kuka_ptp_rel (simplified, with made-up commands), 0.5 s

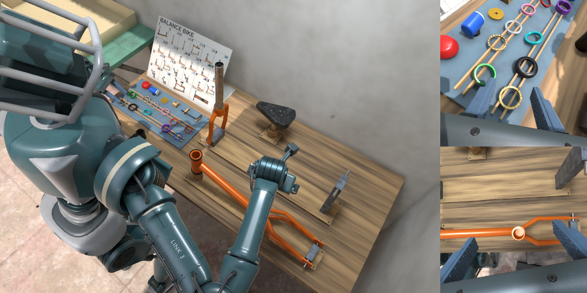R joints 102 113 -94 130 -92 74 7, 326 -439 307, 41 7 -91, 18 -98 0, 110. L joints 20 69 -49 73 -51 55 -99, 414 401 54, 25 -65 -72, -93 -37 1, 51. Torso joints 400. Base. Camera -114 -582 1106, 45 35 -82, 61 -79 0

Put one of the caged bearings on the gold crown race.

L: PTP_REL {A1 -1.58, A2 -1.83, A3 0.02, A4 -1.73, A5 0.66, A6 -3.01, A7 -0.42}
